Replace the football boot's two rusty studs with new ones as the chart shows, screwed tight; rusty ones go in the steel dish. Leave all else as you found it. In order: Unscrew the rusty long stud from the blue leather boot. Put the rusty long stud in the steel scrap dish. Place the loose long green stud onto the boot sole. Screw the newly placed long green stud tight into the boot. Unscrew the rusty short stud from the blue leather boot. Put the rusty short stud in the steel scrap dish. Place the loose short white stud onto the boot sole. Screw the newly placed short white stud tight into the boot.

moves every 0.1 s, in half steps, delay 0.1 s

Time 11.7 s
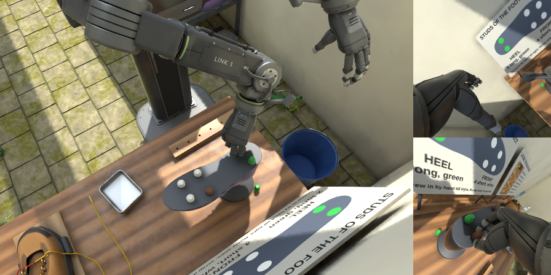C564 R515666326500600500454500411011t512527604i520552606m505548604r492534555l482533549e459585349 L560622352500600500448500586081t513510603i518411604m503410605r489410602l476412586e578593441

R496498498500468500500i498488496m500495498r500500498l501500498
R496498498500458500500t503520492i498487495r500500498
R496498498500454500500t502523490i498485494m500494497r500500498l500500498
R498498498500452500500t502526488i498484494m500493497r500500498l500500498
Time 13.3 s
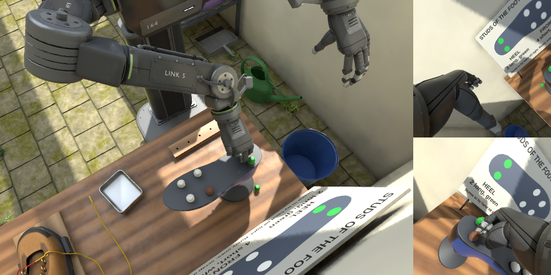C564 R514666324500600500550500413000t510544599i520548605m506548604r491536547l482535543e435586337 L560622352500600500448500586081t513510603i518411604m503410605r489410602l476412586e578593441

R503500510500450500500t503500500i499492497m499493497
R503500510500450498500t503497502i499494498m499495498
R503500512502450498500t503496502i499495498m500497498
R503500512502454500500t503495503i500496499m500497499
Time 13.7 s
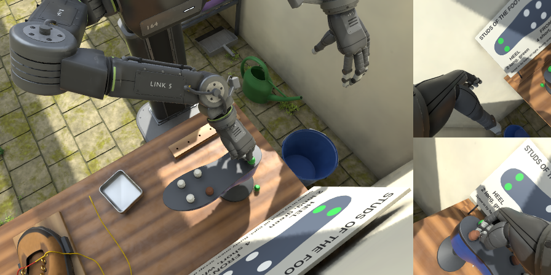C564 R514666324500600499570500428000t511543600i520548605m505548605r491536547l482535543e428590334 L560622352500600500448500586081t513510603i518411604m503410605r489410602l476412586e578593441

R503502512502454500500t503494502m500498499r500500501
R503502514502436502500l500500501
R505504512502414502500t503494502i499495498r500500502l501499502
R505504512502398500500t503494503r500499502e471588470
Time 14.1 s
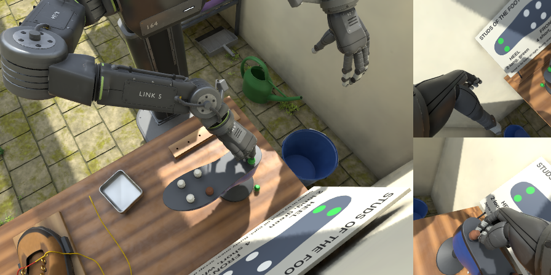C564 R514666324500600500589500455000t509540600i521552607m505547605r491536548l482535543e424591333 L560622352500600500448500586081t513510603i518411604m503410605r489410602l476412586e578593441

R503504508502386498500t505498502i498491497m500498499e479626466
R499504506502378498500t506505499i498490497m500496498
R499504506504370498500t507510496i498489496m500494497r500501499l500501499
R499504510504370498500t506509497m500496498
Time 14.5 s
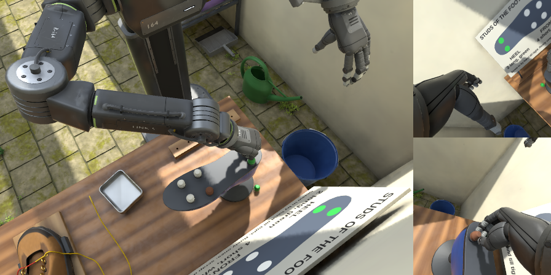C564 R516666324498600499599502516001t508536602i520552606m505546604r491535550l482534545e421607328 L560622352500600500448500586081t513510603i518411604m503410605r489410602l476412586e578593441

R495504514506396497500t505503499i499492497m500500499r500500501l500500501
R489502515504438498500t504492502i500499499m500506501r500498503l501498503
R485502513502512500500t504487502i501504499m500510501r500499503l501498504e488498497
R489504509500576500500t506487502i500504499r500498503l500499504e447468495 Le500502496
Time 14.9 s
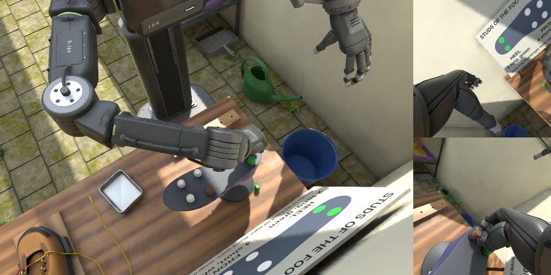C564 R517666325500600500571500570002t507534602i520552606m505547604r491535550l482534546e430618328 L561622352500600500448500586081t513510603i518411604m503410605r489410602l476412586e578593441

R490504505500614500500t508488502i500504500m500506501r500499503e436438498
R494500505500626498500t505494501e454416506
R498496504502624496500t501499500i500501500
R501498506502618496500t499502500r500501501e499426514
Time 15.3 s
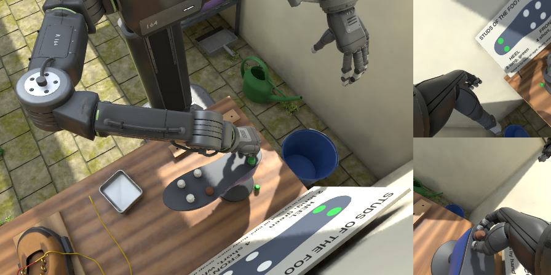C564 R515667325498600499597502524023t514521605i520556605m505556605r492533554l482533549e421609328 L560622352500600500448500586081t513510603i518411604m503410605r489410602l476412586e578593441

R499498506502616496500i500499500e513462509
R498498504500624498500
R500496502498634496500
R502494500496640496500e590486518
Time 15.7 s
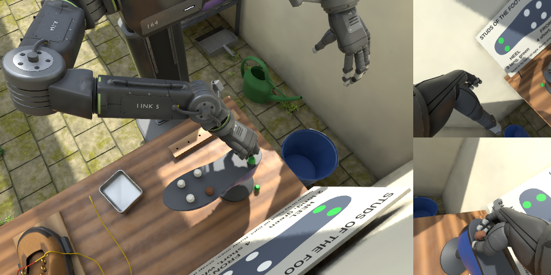C564 R515667326498600501593502463022t513522605i520556605m505556605r492534555l482533550e422599330 L560622352500600500448500586081t513510603i518411604m503410605r489410602l476412586e578593441

R502496498496642498500e612462536
R499500494498642500500e630436560
R498500498498642502500t500505500i500495500m499499500e642426585
R496496500496642502500e641438598
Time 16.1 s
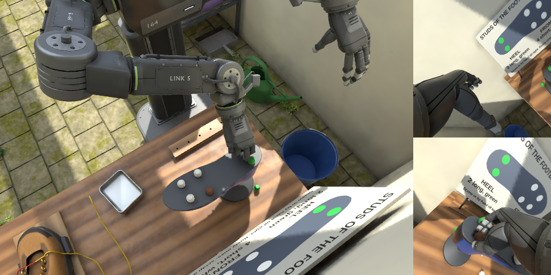C564 R515667326501600502527501404021t513522605i520556605m506556605r492534555l482533550e439594335 L560622352500600500448500586081t513510603i518411604m503410605r489410602l476412586e578593441

R496492504496620502500t500502500i500499500e612468580
R498492504496576500500t501510497i499498499m500495498r500500499
Rt503520492i499493497m500490496r500500498l501500498
Rt503527488i498487495m500487494
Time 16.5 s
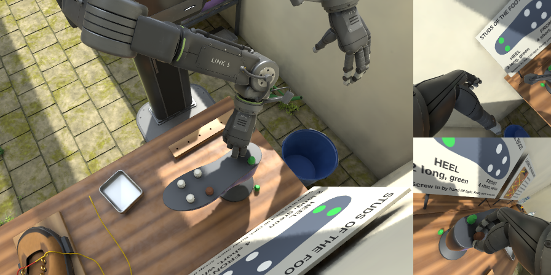C564 R515666326500600500462500407017t512524605i520553605m505555605r492534555l482533550e458586348 L560622353500600500448500586081t513510603i518411604m503410605r489410602l476412586e578593441

Rt503525489i498487495r500500498
R496498500t504526488i498487495m499489495r500500498l501500498
Rt503522491i498490496m499491496
Rt502508498i499496499m500496499r500501500l500500499
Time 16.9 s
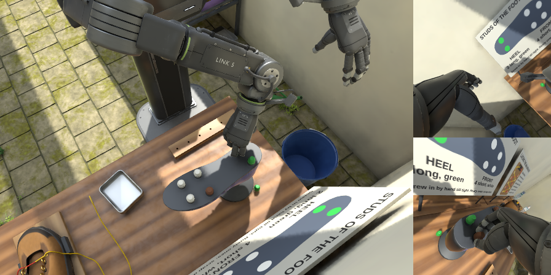C564 R515666326500600499454499411011t511528604i520551605m505552604r492534552l483533547e459586349 L560622352500600500448500586081t513510603i518411604m503410605r489410602l476412586e578593441

Rt501499500i500501500m501500500r500500501l500500501
Rt501498500i500501500m501501500
Rt500499500i500502500m500502500
Rt500499500i500502500m500503500
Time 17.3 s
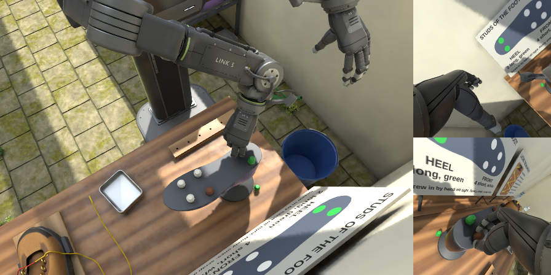C564 R515666326500600499454499411016t512524604i520553605m506553604r492534553l482533548e459586349 L560622352500600500448500586081t513510603i518411604m503410605r489410602l476412586e578593441

Rt500499500i500503500m500503500
Ri500502500
hold
Rt500499500i500501500r500500501l500500501
Rt500498500i500502500m500501500r500500502
R494500503l500500501
R492500503t501502501i500499501m500499501r500500502l500500502
R492498503t501504501i500497501m500497501
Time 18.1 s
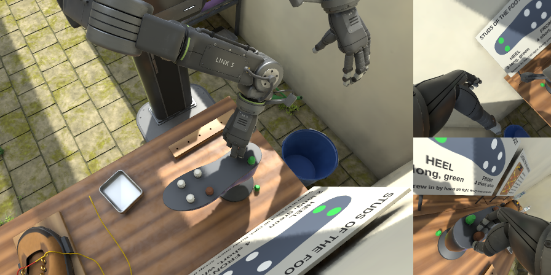C564 R515666326500600499455499411022t512522604i520557605m505556604r492534555l482533549e459586349 L560622352500600500448500586081t513510603i518411604m503410605r489410602l476412586e578593441

Rt501505500i500496500m500496501
Rt500506500i500494500m500495500
Rt500502500i500494500m500495500
Ri500499500m500494500
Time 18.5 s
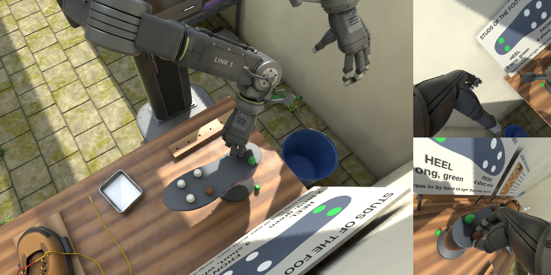C564 R515666326500600499455499411014t513526605i520553606m505552605r492534556l482533550e459586348 L560622352500600500448500586081t513510603i518411604m503410605r489410602l476412586e578593441

Rt502522492i498489496m499491496r500500499l500500499
Rt506540476i496479490m499483489r500500497l501500498
Rt507542473i496478489m499483488
R496498500500486500500t506538478i495479490m500487492l501500498
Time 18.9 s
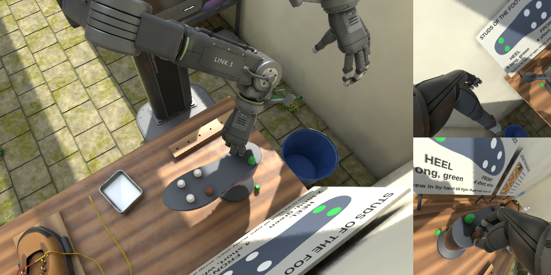C564 R515666327500600500454500411005t512529604i523552606m504542601r492534554l482533549e459586348 L560622352500600500448500586081t513510603i518411604m503410605r489410602l476412586e578593441

R493498495500470500500t507537477i492477489m500494498r500500498l501500498
R493498495500458500500t508538474i491474487m500494497r500500498
R493498495500454500500t507539475m500494497r500500498l500500498
R495498494500452500500t505535480i494476490m500497499r500500498l500500498
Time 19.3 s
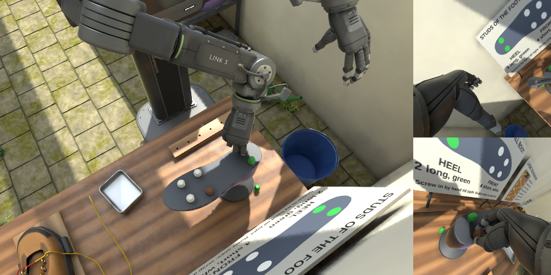C564 R515666327500600500470500405001t514531604i522553606m504535598r492534552l483533547e456584347 L560622353500600500448500586081t513510603i518411604m503410605r489410602l476412586e578593441

R495498494500452500500t504530485i495479492m500501501r500500498
R495498494500450500500t502525489i495482493m500505503r500500498l500500498e460500478
R495498492500452500500t501518494i496487496
R495498492500466500500t499506498i496496499m500501501r500501500l500501500e466508477
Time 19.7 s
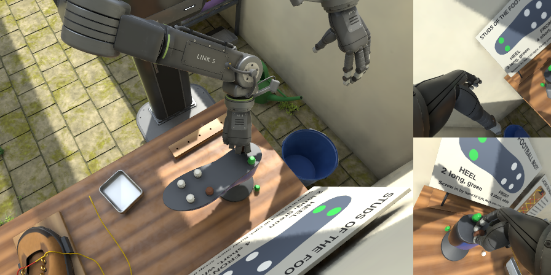C564 R515666327500600500495500400000t515531604i525551606m504535598r492533550l483533545e451583345 L560622353500600500448500586081t513510603i518411604m503410605r489410602l476412586e578593441

R495498492500482500500t499499500i499501500m500500501r500500501l500500501
Rt498499499m500502500
Rt498499499i499503500m500503501
Rt498500499i500503500m500505501
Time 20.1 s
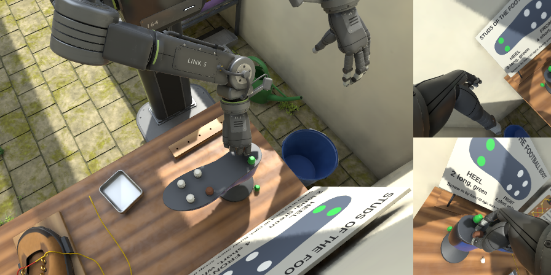C564 R514666326500600500510500400005t516526605i522554606m504533597r492533550l482533545e447584342 L560622352500600500448500586081t513510603i518411604m503410605r489410602l476412586e578593441

Rt499498499i500505499m500510503r500500501l500500501
Rt498494499i499506499m499521506r500500502
R498500500i499502499m500525507l500500501
Rt498496500i499500500m501526507r500500502l500500501
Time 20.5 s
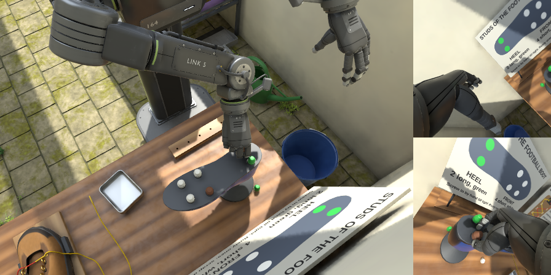C564 R514666326500600500510500400017t514522604i521560605m504544599r492533551l482533546e446584342 L560622352500600500448500586081t513510603i518411604m503410605r489410602l476412586e578593441

Rt499499501i499498500m501519506l500500501
Rt499501501m501501502r500500502l500500501
Rm501494500l500500501
Rt500501500m500493499l500500501
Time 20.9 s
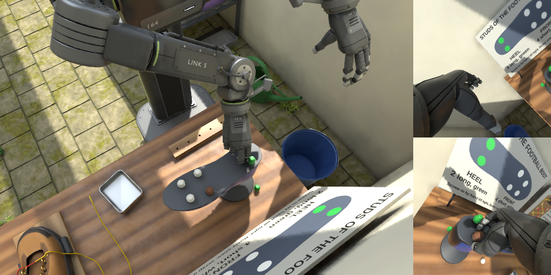C564 R515666326500600500510500400028t513520605i520558605m505563606r492533553l482533547e446584342 L560622352500600500448500586081t513510603i518411604m503410605r489410602l476412586e578593441

Rm500496499r499501502l500500503
hold
hold
R498498502
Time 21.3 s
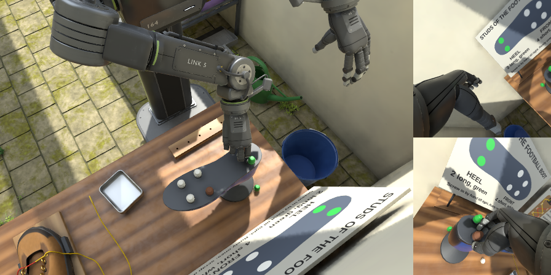C564 R514666326500600500510500400025t513521605i520558605m505558605r492534555l482533550e446584342 L560622352500600500448500586081t513510603i518411604m503410605r489410602l476412586e578593441

Rt500503500i500497500m500498500
Rt500508500i500491500m500492500
R498498502t500505500i500495500
Rt500505500i500494500m500495500
Rt500501500i499497500m500500499
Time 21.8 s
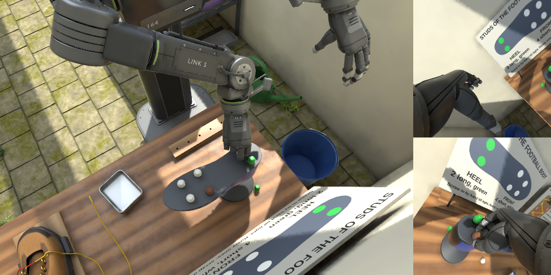C564 R515666326500600500510500400016t513525605i520554606m505554605r491534556l482533550e447584342 L560622352500600500448500586081t513510603i518411604m503410605r489410602l476412586e578593441

Rt501515495i498491497m500495497r500500499l501500499
Rt503528488i497484494m499488494r500500497l501500498
Rt505536480i497479490m499484492
R498498502500496500500t506534481m499486493l501500498
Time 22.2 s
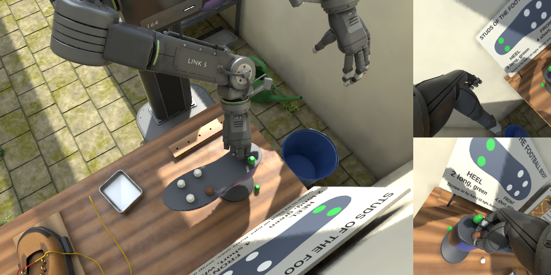C564 R515666326500600500510500400010t512528604i520552606m505549604r491534554l482533549e447584342 L560622352500600500448500586081t513510603i518411604m503410605r489410602l476412586e578593441

R498498500500484500500t505528487i497482493m500490496r500500498l501500498e480516484
R498498498500468500500t504527487i496480492m501497500r500500498
R498498496500458500500t505529485i495478491m501499500r500500498l500500498
R498498496500452500500t504530483i494477490m501499499r500500498l500500498
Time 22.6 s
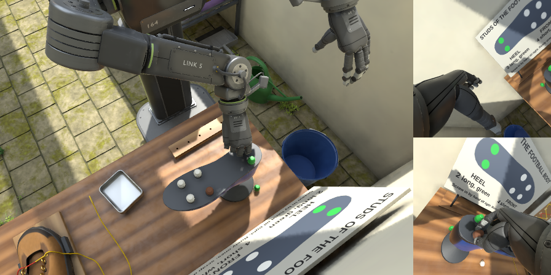C564 R514666327500600500518500402003t513530604i522553606m504538599r491534552l483533547e444585340 L560622353500600500448500586081t513510603i518411604m503410605r489410602l476412586e578593441

R500498496500450500500t502527486i494480492m500501500r500500498
R502498498500450500500t500524489i494482493m500503502r500500498l500500498
R502498498500450498500t499520491i493484494m500505503r500501498l500501498
R500498496500450498500t498517493i493485495m501507504r500501498
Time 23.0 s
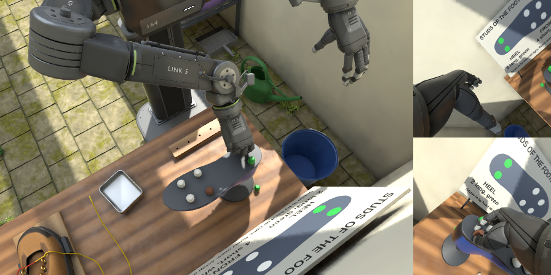C564 R514666327500600500547500412001t516531604i524553606m504536598r492534549l482533544e437586338 L560622352500600500448500586081t513510603i518411604m503410605r489410602l476412586e578593441

R500498496500450500500t498514494i495486495m501509505
R502498496500452500500t497514495r500501499l500501499e460526480
R502498496500452500500t497513495i497485495m501510506
R502498496500450500500t497516494i496482493m501509505r500501499
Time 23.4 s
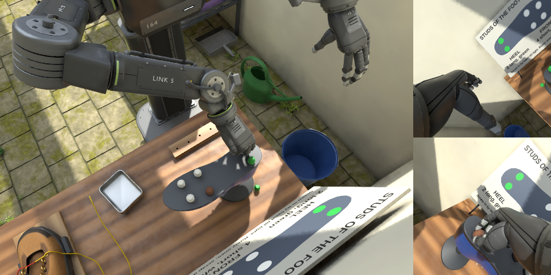C564 R514666326500600500570500429003t516530604i522554606m504536598r492535548l482534543e431588335 L560622352500600500448500586081t513510603i518411604m503410605r489410602l476412586e578593441

R502498498500450500500t498518492i496482493l500501500
R502498498500450500500t497519492i496481493m500507504
R502498498500450498500t497520491
R502498500500454498500t497516494i497485495m500505503
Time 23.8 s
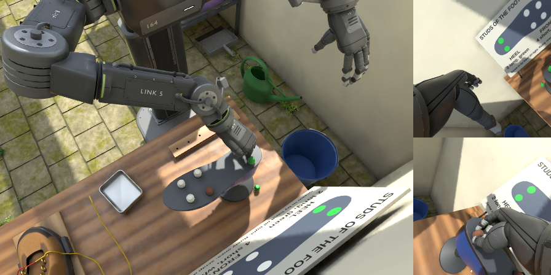C564 R514666326500600500588500452003t517530604i521554606m504536598r492536547l482535543e425591333 L560622352500600500448500586081t513510603i518411604m503410605r489410602l476412586e578593441

R502498498500466498500t498506498i499495499m500501501
Rt499499500i500501500m500501500
Rt498499500m500502500
R500500500t498499500i500502500m500503501
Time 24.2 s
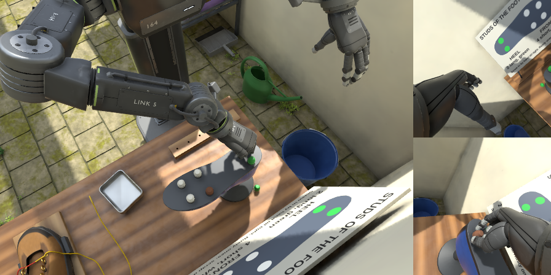C564 R515666325500600500595500468005t519528604i522555606m504536598r492536547l482535543e423593332 L560622352500600500448500586081t513510603i518411604m503410605r489410602l476412586e578593441

Rt498499499i500503499m500504501
Rt498496499i499505499m501511503r500499501l500499501
Rt497494500i499503500m501518506r500498503l500499503
Rt496494500i499501500m502522507r500499505l501498504
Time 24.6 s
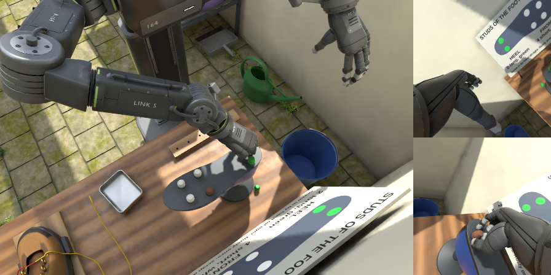C564 R515666325501600500595500469011t517525604i521558606m504539598r492536547l482535543e423593332 L560622352500600500448500586081t513510603i518411604m503410605r489410602l476412586e578593441

Rt497498501i499499500m502523508r500499504l500499502
Rm502523507l501498503
Rm501516505r500500502
Ri500499500m499497500r500500502l501499502
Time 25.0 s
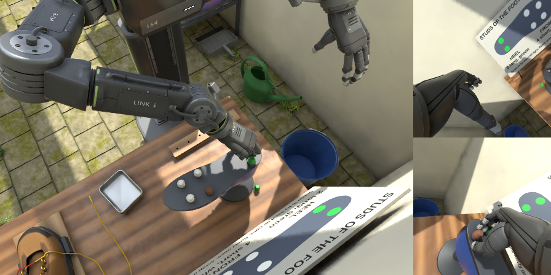C564 R515666325501600500595500469029t513521605i520559606m507566606r492534552l482533547e423593332 L560622352500600500448500586081t513510603i518411604m503410605r489410602l476412586e578593441

Rm499491499l500500502
Rm499491499r500500502
hold
hold
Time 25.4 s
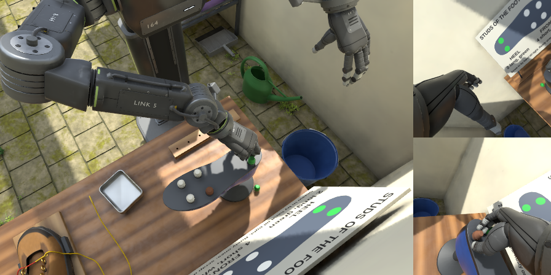C564 R515666325501600500595499469025t513521605i520558606m506559606r492534554l482532549e423593332 L560622352500600500448500586081t513510603i518411604m503410605r489410602l476412586e578593441

Rl500501501
Rt500503500i500496500m500496500
Rt500505500i500494500m500494500
Rt500505500i500494500
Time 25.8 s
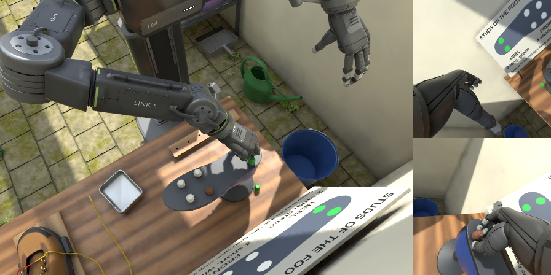C564 R515666325501600500595500469021t513522605i520556606m505556606r492534555l482533550e423593332 L560622352500600500448500586081t513510603i518411604m503410605r489410602l476412586e578593441

Rt500505500i500495500m500494500
Rt499505500i500499500m500494500
Rt500501499i499496499m500499499
Rt502523490i497485494m499490494r500500499l500500499
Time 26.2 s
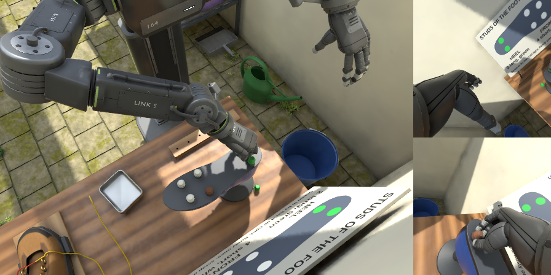C564 R515666325501600500595499469013t513526605i521554606m505549606r492534555l482533550e423593332 L560622352500600500448500586081t513510603i518411604m503410605r489410602l476412586e578593441

Rt506539476i496475488m499482488r500500497l500500498
R498500502500498500500i496476489m499483490l501500498
R498498502500484500500t506538476i496475488m500487492l501500498
R502498502500468500500t507539472i496471485m500494496r500500498l501501498
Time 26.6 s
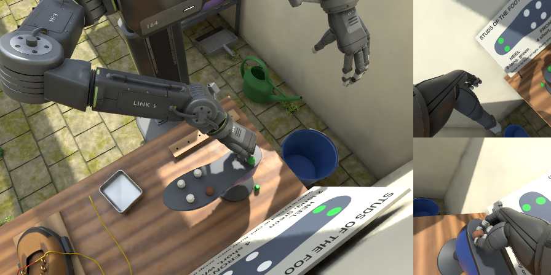C564 R514666325501600500595500469003t512530603i519554606m504537598r492534553l482533549e423593332 L560622352500600500448500586081t513510603i518411604m503410605r489410602l476412586e578593441

R502498502500458500500t508541470i495469484m500493496r500500498
R502498504500452500500t509542468i493466482m500491495r500500498l500500498
R503498506500450500500t508540472i494467483m500492496r500500498l500500498
R503500506500450500500t506536477i495470487m500495498r500500498
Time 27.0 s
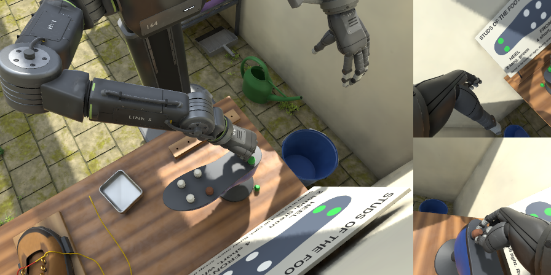C564 R514666324500600500600500492000t513533603i520555606m504534597r492534551l482534546e421598330 L560622352500600500448500586081t513510603i518411604m503410605r489410602l476412586e578593441

R503502510500450500500t505527485i495474489m500499499r500500498l500500498
R501502512500452500500t503518492i497481493m500499500e511542493
R501502512502464500500t501507498i499493498m500499500r500500501l500500501
Rt500500499i498500500m500500499l500500501
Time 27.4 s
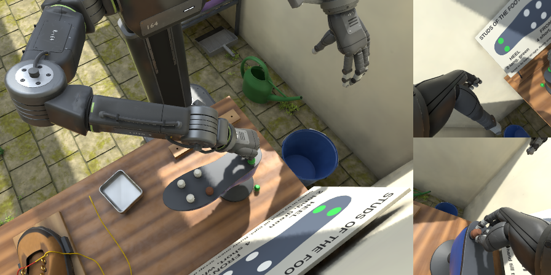C564 R515666324500600500599500517000t513534602i522555607m504535598r492534549l482534544e420606328 L560622352500600500448500586081t513510603i518411604m503410605r489410602l476412586e578593441

Rt500500499i499501500m500501500
Rt500500499i500501499m500503500
Rt500499499i500502499m500504501
Rt500495500i500504499m500511503r500500501l500500501
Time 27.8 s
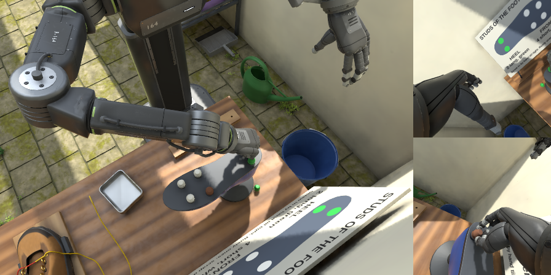C564 R515666324500600500597500525001t512532602i520557607m504534597r492534550l482534545e421607328 L560622352500600500448500586081t513510603i518411604m503410605r489410602l476412586e578593441

Rt500489502i500506499m500518507r500500503l500499502
Rt500487503i500502499m501519508r500500503l500499503
Rt501489503i500498500m501515506r500500503l500499503
Rt500497501m501516506r499500503
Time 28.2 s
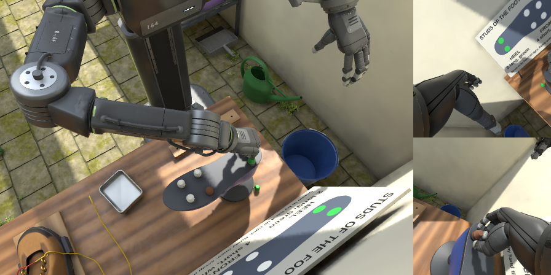C564 R515666325500600501597500526018t512523603i520562606m504545600r492534552l482533547e421608328 L560622352500600500448500586081t513510603i518411604m503410605r489410602l476412586e578593441

Rt500501500i500497500m501515505
Rm500504501l501500501
Rm500498500r500500501
Rm500496499
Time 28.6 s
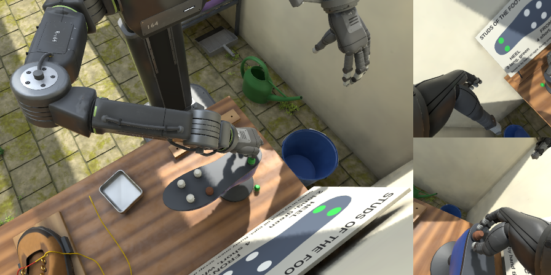C564 R515666325500600501597500526027t513520604i520558606m505561606r491534555l482533549e421608328 L560622352500600500448500586081t513510603i518411604m503410605r489410602l476412586e578593441

hold
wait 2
R500498500t500502500i500496500m500497500
Rt500504500i500494500m500495500
Rt500504500m500495500
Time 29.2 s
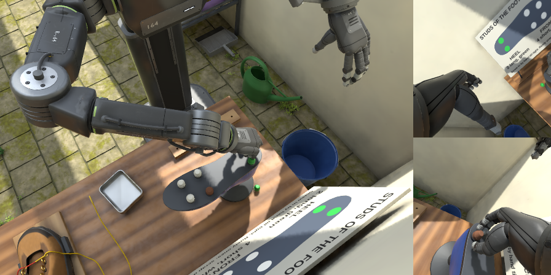C564 R515666325500600501597500526024t513521604i520557606m505557605r491534556l482533550e421608328 L560622352500600500448500586081t513510603i518411604m503410605r489410602l476412586e578593441

R500500502t500504500i500496500m500495500
Rt500504500i499499499m500495499
Rt500504500m500495500
Rt501510497i499492498m500495498
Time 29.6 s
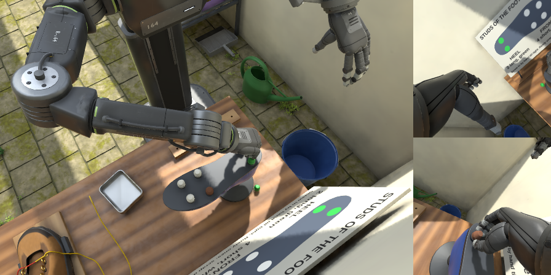C564 R516666325500600501597500526015t513525604i520553606m505551605r491534556l482533550e422608328 L560622352500600500448500586081t513510603i518411604m503410605r489410602l476412586e578593441

Rt504531485i497480493m499486492r500500498l500501499
Rt508545466i495471485m498478484l500500498
Rt508540472i495473486m499484489r500500497
R498498504498498500500t510536475m499491494l501500498
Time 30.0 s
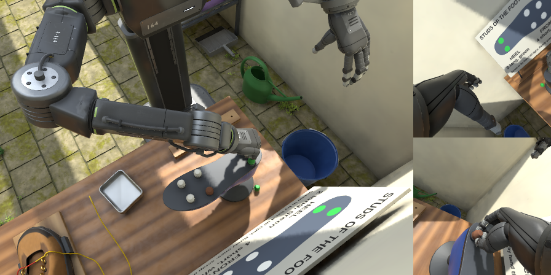C564 R516666324500600501597500526002t510531603i520552606m505539599r492534554l482533549e422608328 L560622352500600500448500586081t513510603i518411604m503410605r489410602l476412586e578593441

R497500506498484502500t511536472i494473485m499487491r500500498l501500498
R497500508500468500500t512538467i494471483m499485489r500500498
R497500508500456500500t511536470i494472484m499486490r500500498l500500498
R497500508500452500500t511536473i493470485m499484491r500500498
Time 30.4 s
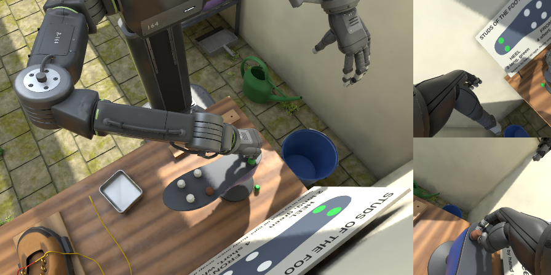C564 R516666324500600500595500533000t509537600i521551605m505541600r492533552l483533547e422609328 L560622352500600500448500586081t513510603i518411604m503410605r489410602l476412586e578593441

R493502509500450502500t509529478i495474487m499483491r500500498l500500498
R489500507500450502500t508527482i495477489m499485493r500500498l500501498
R486502505500450500500t506523485i496480490m499485493r500501498e539520505
R484502505502454500500t505520489i496482492m499487495
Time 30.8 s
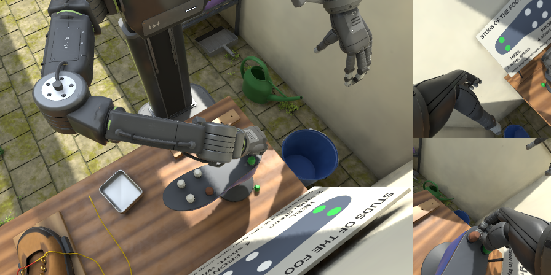C564 R518666325500600500584500555000t511542599i519546605m505543601r492533550l482533545e428614328 L561622352500600500448500586081t513510603i518411604m503410605r489410602l476412586e578593441

R484502505502466500500t504511494i498488495m500493497r500500501l500500501
Rt502494501i500501498m500505501r500498502
Rt501482504i501510500m500514503r500500504l500499504
Rt500480505i500511500m500514503r500500504
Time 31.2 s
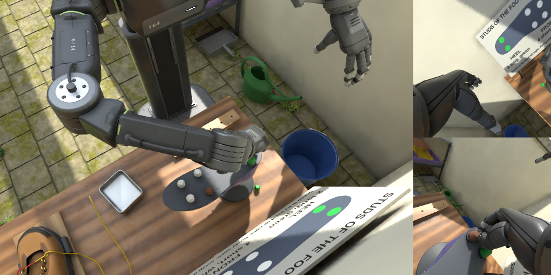C564 R518666325501600501568499573000t512541600i520547605m506544603r492533549l482534544e432616329 L561622352500600500448500586081t513510603i518411604m503410605r489410602l476412586e578593441

Rt503477505i500511500m500509501
Rt507476505i499504500m500504500
Rt507484502r500500502l500500501
Rt502498500l500500501
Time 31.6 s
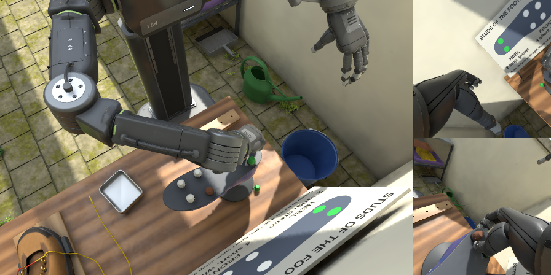C564 R516666325500600501567499574022t510523604i520558605m506557605r492533553l482533548e432616329 L559622352500600500449500586081t513510603i518411604m503410605r489410602l476412586e578593441

Rt499505500i500499500l500500501
Rr500501501l500500501
Rl501500501
Rl501500501
